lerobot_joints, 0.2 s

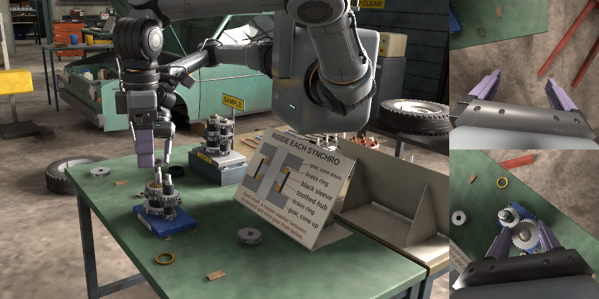R joints 81 69 -93 119 -53 2 -111, 440 -219 214, 17 47 -87, 94 -35 0, 57. L joints 144 40 -139 95 -78 38 131, 500 343 446, 0 0 -100, 0 100 0, 94. Torso joints 552. Base. Camera 529 1131 732, -22 -92 -34, -97 22 1
{"right_j1.pos": 81.1, "right_j2.pos": 68.7, "right_j3.pos": -93.3, "right_j4.pos": 119.4, "right_j5.pos": -53.4, "right_j6.pos": 2.1, "right_j7.pos": -111.2, "right_grip.pos": 60, "left_j1.pos": 143.9, "left_j2.pos": 39.5, "left_j3.pos": -139.1, "left_j4.pos": 94.7, "left_j5.pos": -78.4, "left_j6.pos": 37.8, "left_j7.pos": 131.4, "left_grip.pos": 100, "t1.pos": 551.8, "forward.pos": 0.0, "left.pos": 0.0, "turn_left.pos": 0.0}

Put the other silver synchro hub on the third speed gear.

{"right_j1.pos": 82.0, "right_j2.pos": 68.5, "right_j3.pos": -96.4, "right_j4.pos": 118.9, "right_j5.pos": -51.3, "right_j6.pos": 1.6, "right_j7.pos": -112.0, "right_grip.pos": 50, "left_j1.pos": 144.0, "left_j2.pos": 39.4, "left_j3.pos": -139.1, "left_j4.pos": 94.6, "left_j5.pos": -78.5, "left_j6.pos": 37.9, "left_j7.pos": 131.3, "left_grip.pos": 100, "t1.pos": 550.8, "forward.pos": -0.2, "left.pos": 0.0, "turn_left.pos": 0.0}
